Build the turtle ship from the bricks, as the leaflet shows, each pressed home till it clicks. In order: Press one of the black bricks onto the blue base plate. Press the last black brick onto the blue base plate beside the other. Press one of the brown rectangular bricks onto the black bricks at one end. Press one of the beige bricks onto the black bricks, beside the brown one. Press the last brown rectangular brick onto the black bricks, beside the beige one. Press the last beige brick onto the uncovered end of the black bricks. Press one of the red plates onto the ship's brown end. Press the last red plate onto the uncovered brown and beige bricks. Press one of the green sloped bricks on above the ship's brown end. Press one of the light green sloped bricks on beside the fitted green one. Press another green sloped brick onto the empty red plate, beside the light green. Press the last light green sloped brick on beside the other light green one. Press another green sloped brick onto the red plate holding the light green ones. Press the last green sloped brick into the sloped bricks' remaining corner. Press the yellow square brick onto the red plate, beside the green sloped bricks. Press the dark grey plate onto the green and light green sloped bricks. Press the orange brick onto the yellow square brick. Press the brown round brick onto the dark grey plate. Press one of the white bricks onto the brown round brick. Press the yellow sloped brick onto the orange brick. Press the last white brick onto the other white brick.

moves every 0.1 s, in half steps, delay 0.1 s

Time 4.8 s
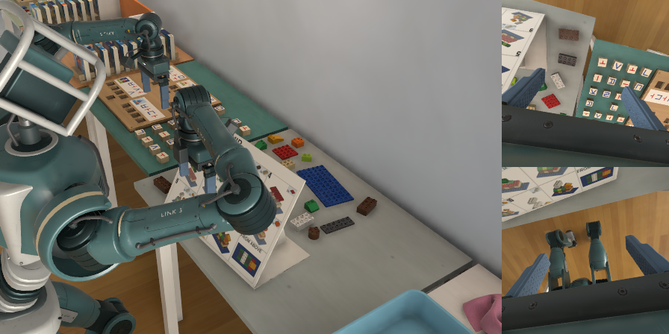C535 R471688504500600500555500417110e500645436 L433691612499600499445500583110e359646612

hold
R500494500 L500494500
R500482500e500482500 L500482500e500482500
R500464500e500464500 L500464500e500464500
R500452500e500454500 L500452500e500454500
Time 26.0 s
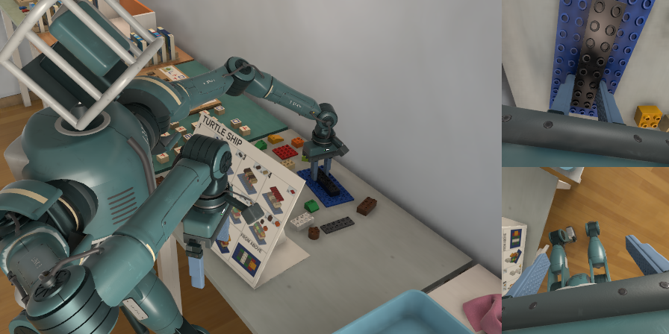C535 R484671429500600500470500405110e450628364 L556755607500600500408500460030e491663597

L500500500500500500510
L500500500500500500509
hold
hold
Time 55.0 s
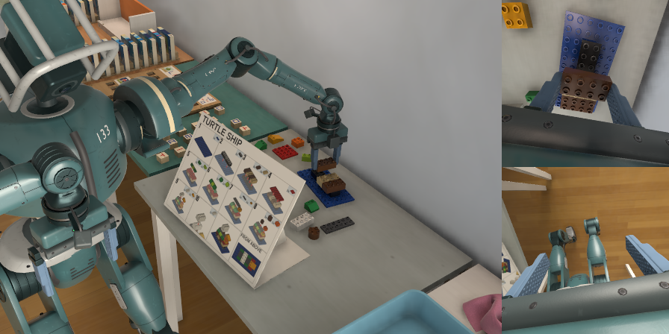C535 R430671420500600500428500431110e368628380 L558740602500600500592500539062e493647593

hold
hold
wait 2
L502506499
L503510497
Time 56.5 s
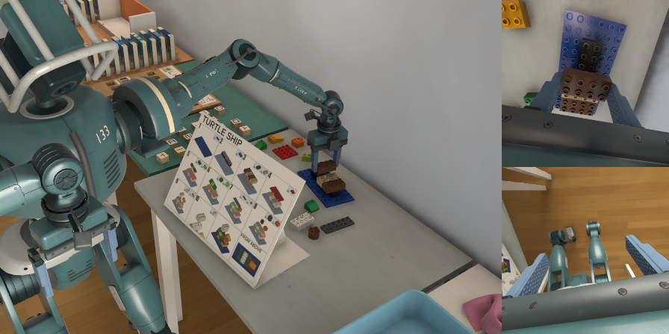C535 R430671420500600500428500431110e368628380 L558742602500600500592500538062e494649592

L495504504
L498512501
L498520501
L500522500
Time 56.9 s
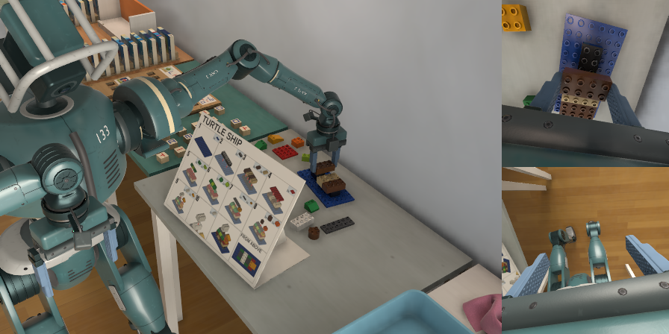C535 R430671420500600500428500431110e368628380 L557743603499600501592500539062e494649591

L502518499
L502512499
L503508497
hold
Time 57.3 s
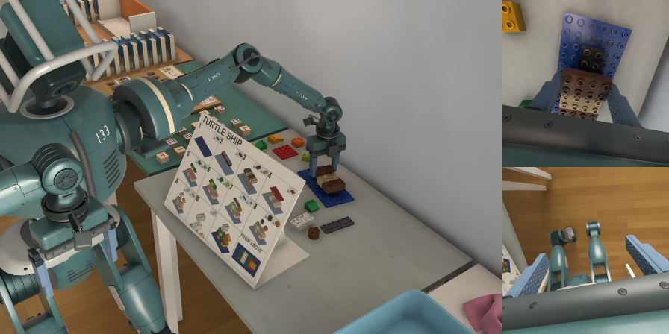C535 R430671420500600500428500431110e368628380 L557747603499600501592500539062e496651590

L502504499
L500504500
L500506500
L500510500
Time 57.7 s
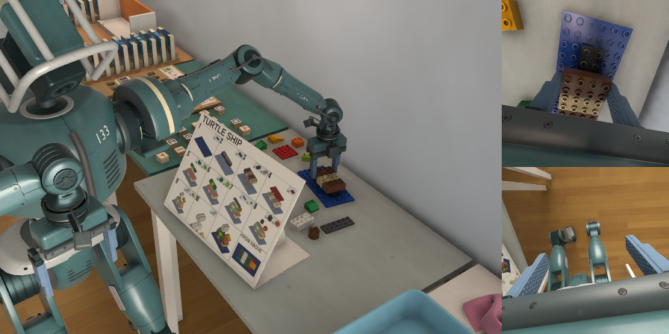C535 R430671420500600500428500431110e368628380 L558748603499600501592500539062e497652590

L500514500
L500518500
L500522500
L500522500
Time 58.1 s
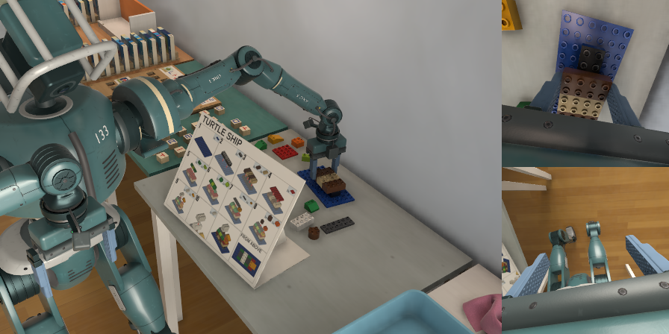C535 R430671420500600500428500431110e368628380 L558749603500600501592500539062e497652589

L500526500
hold
hold
L500516500
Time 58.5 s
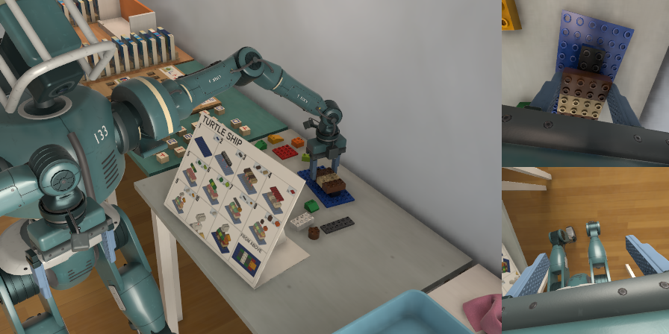C535 R429671419501600500428500431110e368628380 L558749603500600501592500539062e498653589

L500506500
L500502500
L498500501498500501510
L497498500498500501509
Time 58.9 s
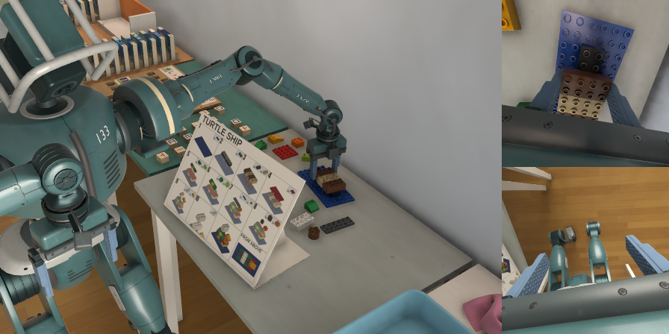C535 R430671420500600500428500431110e368628380 L558749603500600501592500539062e497652589

hold
hold
L500498500
L500484500
L497468500
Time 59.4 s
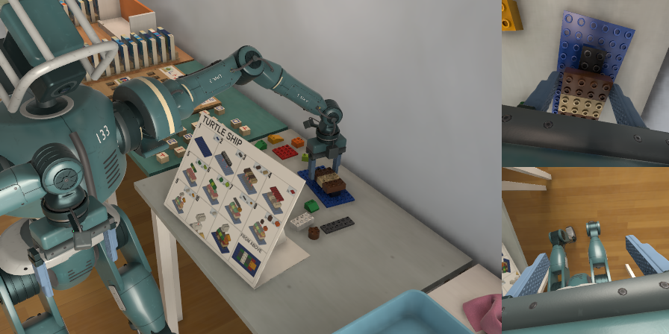C535 R430671420500600500428500431110e368628380 L557749603499600500592501539071e497652589

L479460500
L452460497500498500505
L418466494500494500500e429440537
L389480490500492500500e418432534
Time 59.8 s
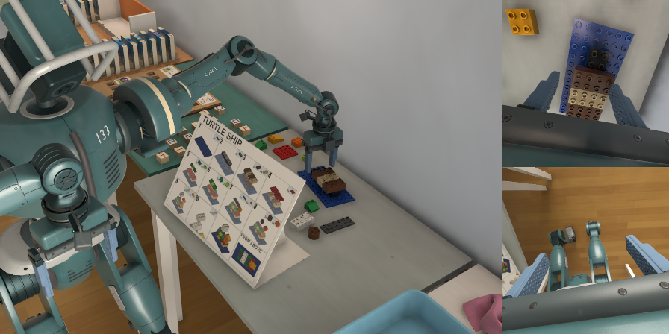C535 R430671420500600500428500431110e368628380 L553741603499600500592501540075e491645594

L376502488500492500500e423438524
L377522490500492500500
L382534489498492501500
L389536490498492501500
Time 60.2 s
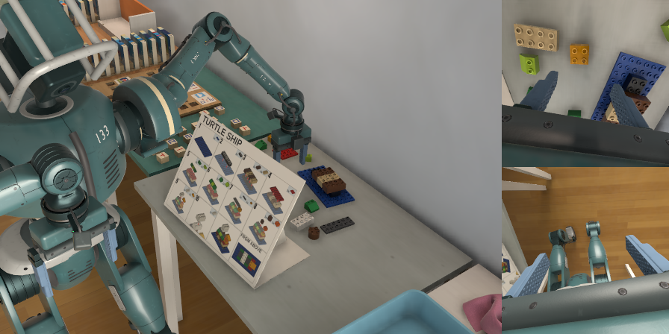C535 R430671420500600500428500431110e368628380 L525742600500600501589500546076e473630599

L414532492498492501500
L444528496500494500500
L473524497500496500500e500506503
L490518498e501512504
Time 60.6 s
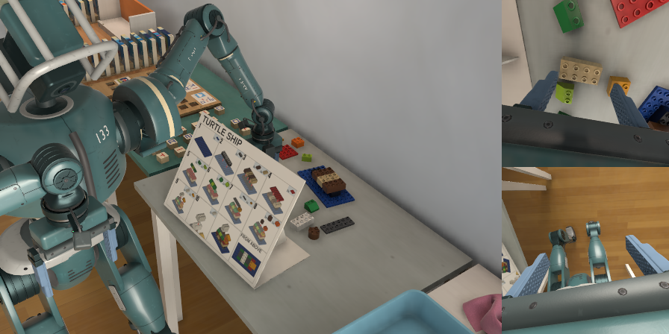C535 R430671420500600500428500431110e368628380 L509747599500600500586500550076e472627599

Le504510502
hold
L500500500
hold
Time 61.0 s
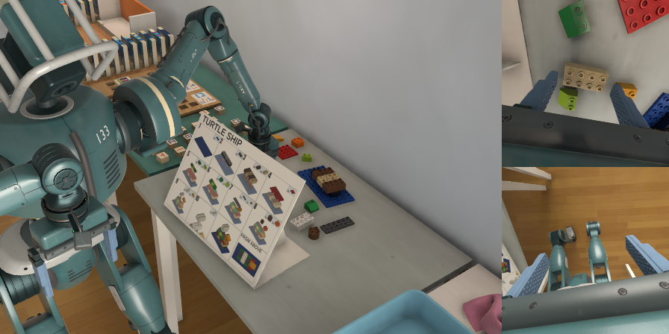C535 R430671420500600500428500431110e368628380 L508750599500600500586500551076e472629599

L500502500
L500510500
L498518501
L500522500
L500520500
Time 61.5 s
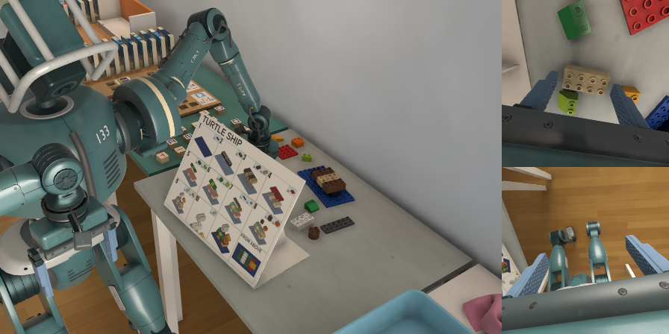C535 R430671420500600500428500431110e368628380 L507752599500600500586500551076e473630599

L500514500
L500508500
L502504499
hold
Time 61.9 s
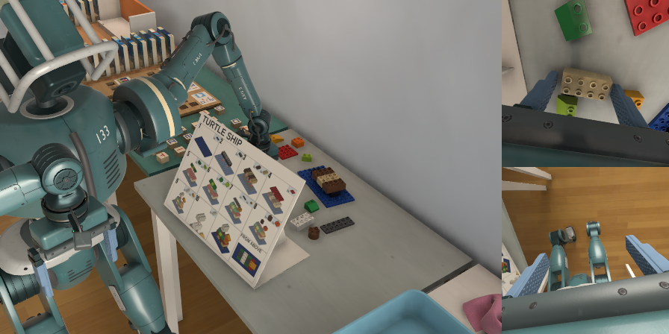C535 R430671420500600500428500431110e368628380 L507755599500600500586500551076e475632599

hold
L500500500500500500473
hold
hold
hold
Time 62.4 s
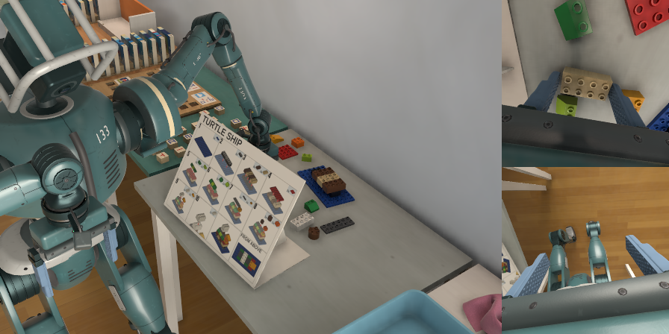C535 R430671420500600500428500431110e368628380 L508755599500600500586500551066e476632599

hold
hold
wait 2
L500486503
L501472502
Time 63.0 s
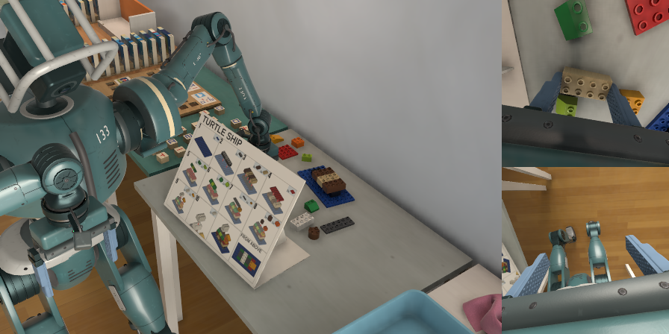C535 R430671420500600500428500431110e368628380 L508754599500600500586500551062e475631599

L510460502500502500500
L521454506500504500500
L550450512500506500500
L578452520500506500500e494512508
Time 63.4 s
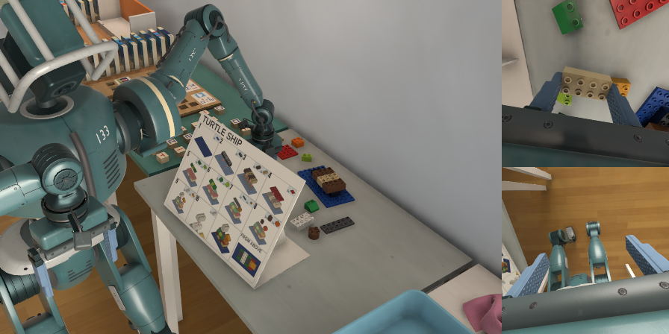C535 R430671420500600500428500431110e368628380 L511746600500600500587500549062e471628599

L593452522500506500500
L600454524499506498500
L599470523500506500500
L598488524500508500500
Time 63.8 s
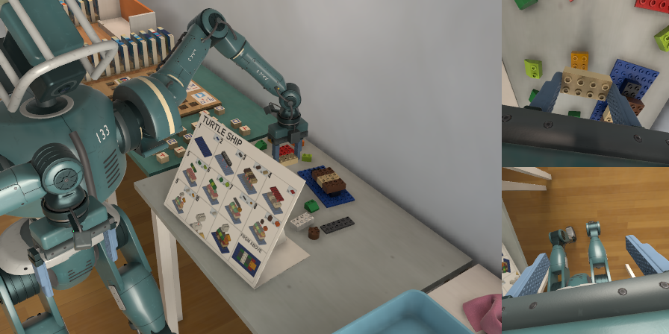C535 R430671420500600500428500431110e368628380 L531736605500600500589500545062e473631600

L595506524500508500500
L586518520502506499500
L566522515502504499500
L540522510502504499500
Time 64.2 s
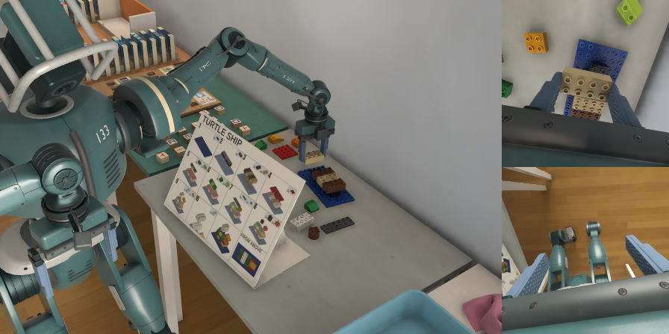C535 R430671420500600500428500431110e368628380 L551738609499600500592501540062e487642596

L519518507
L507516505
L501508502
hold
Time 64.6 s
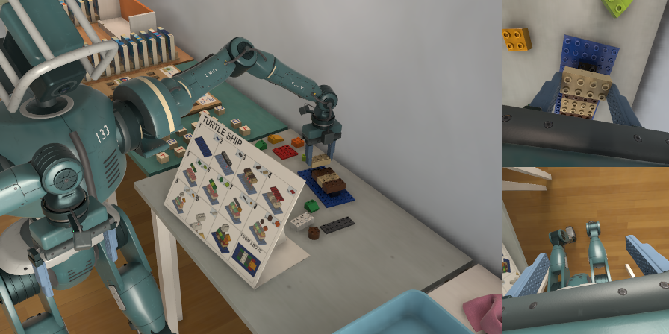C535 R430671420500600500428500431110e368628380 L555741610500600500592500539062e492648593

hold
hold
L500504503
L498508504
L500516503500502500500
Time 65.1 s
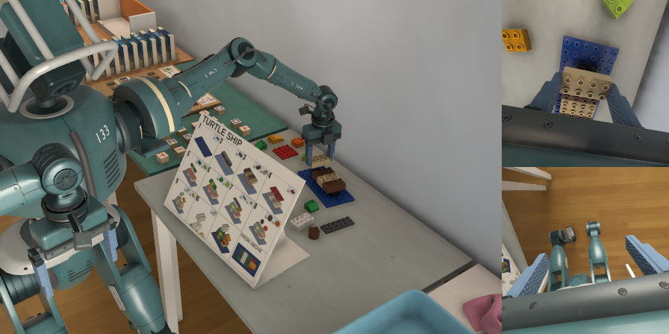C535 R430671420500600500428500431110e368628380 L554742610500600500592500539062e492648593

L500520500
L500522500
L502518499
L502512496
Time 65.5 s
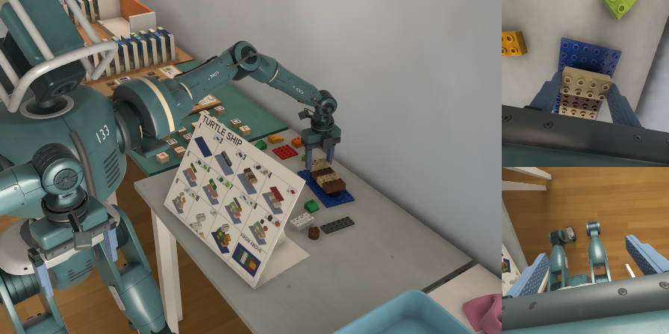C535 R430671420500600500428500431110e368628380 L554746611500600500592500538062e494650592

L502508496
hold
L500504500
L500504500
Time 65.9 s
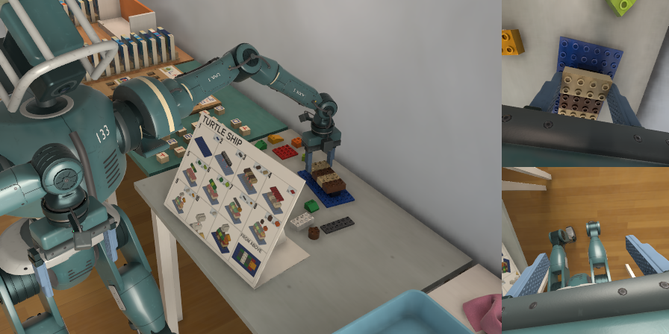C535 R430671420500600500428500431110e368628380 L555748610500600500592500538062e495651591

L500506500
L500508500
L500514500
L500518500
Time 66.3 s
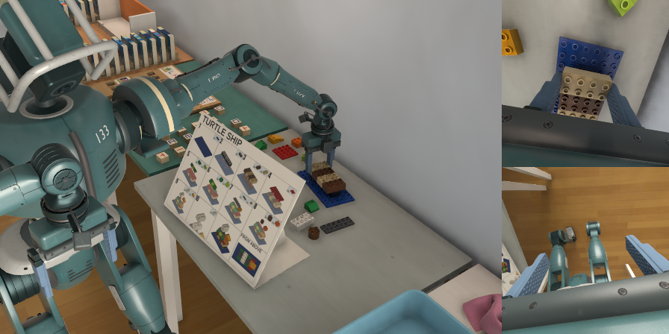C535 R430671420500600500428500431110e368628380 L555748610500600500592500539062e496651591

L500522500
L500522500
L500526500
hold
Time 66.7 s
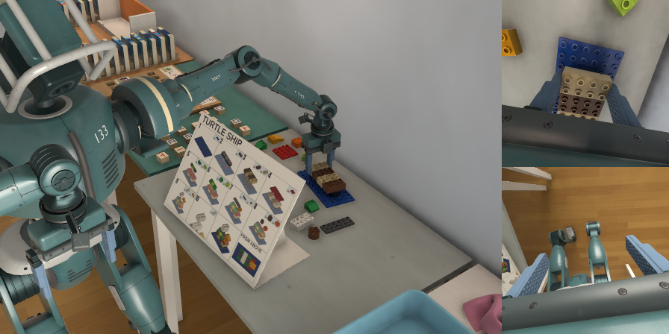C535 R429671419501600500428500431110e368628380 L555749610500600500592500539062e497652590

hold
L500516500
L500506500
L500502500e494500505
L500500500500500500510e495502504
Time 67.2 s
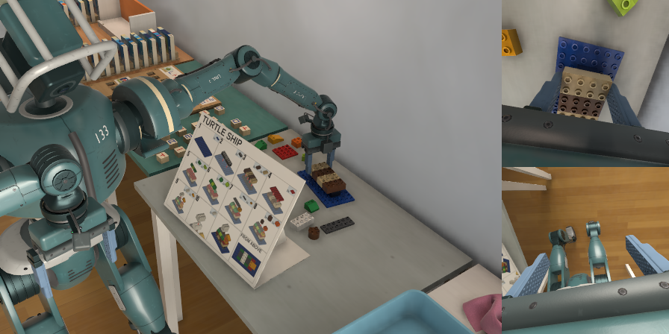C535 R430671420500600500428500431110e368628380 L555749610500600500592500539062e496652590

L500500500500500500509e500504503
hold
hold
L500498500
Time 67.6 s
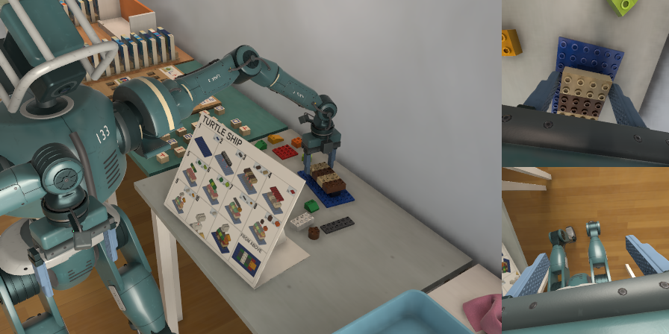C535 R430671420500600500428500431110e368628380 L555749610500600500592500539071e495652591

L500486500
L497472503
L482462507500504500500
L464460513500510500505
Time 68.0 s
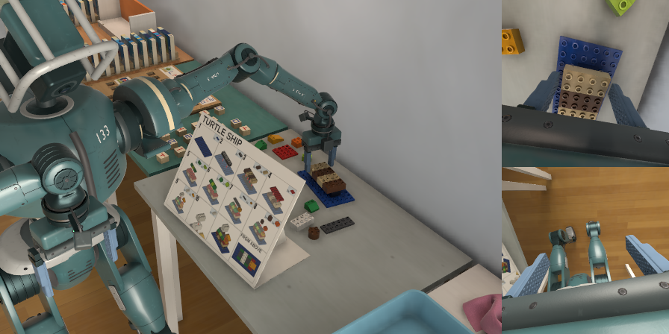C535 R430671420500600500428500431110e368628380 L554745610500600500592500538071e492649593

L433466526500522500500
L408478534500532500500
L396494539500536500500e422464533
L395510541500538500500e423480530
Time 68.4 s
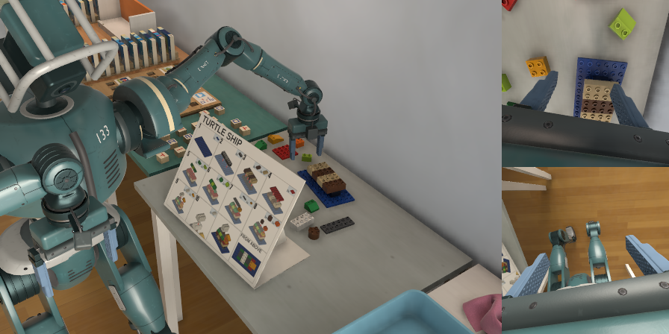C535 R430671420500600500428500431110e368628380 L541739615500600500597500524076e482641598

L396528539498538501500e430496526
L392540540498538501500e435502522
L398544538500538500500e438510520
L411540535500538500500e441518517
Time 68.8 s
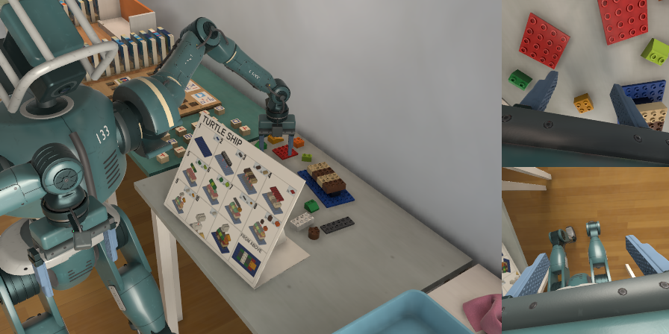C535 R430671420500600500428500431110e368628380 L519744624500600500600500496076e466639604

L433532526501534502500
L456526517501528502500
L478520508500518500500
L493514504
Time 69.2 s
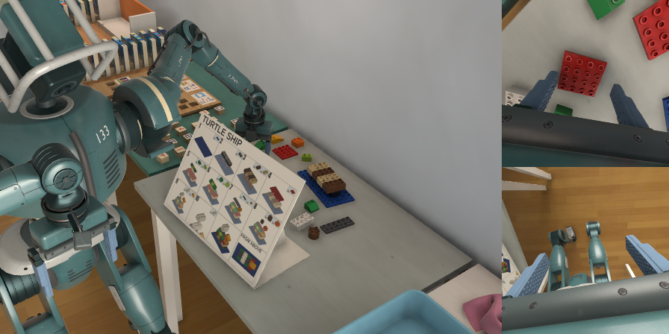C535 R430671420500600500428500431110e368628380 L503751629500600500596500471076e456642607

hold
L502502499
hold
hold
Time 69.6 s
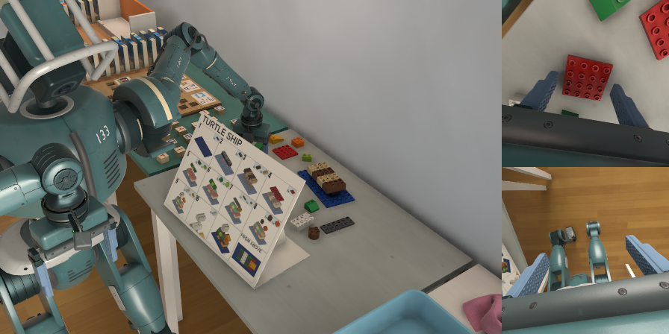C535 R430671420500600500428500431110e368628380 L503753630500600500595500469076e456643607

L500510500
L500518500
L502518499
L502512499
